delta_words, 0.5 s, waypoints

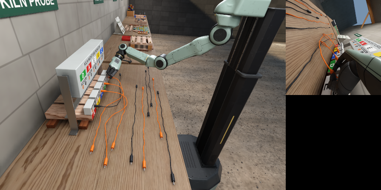R -221 547 1092, -48 86 -17, 3 -18 -98, 1, tips 23 41 129, 24 68 131, 8 54 76, -14 52 67. Base. Camera 622, 3 53 85, 100 -6 0

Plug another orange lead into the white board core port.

R left 4 up 1 tipaway 0 close 1t500508496i501492496m500499500r500500500 B500500500
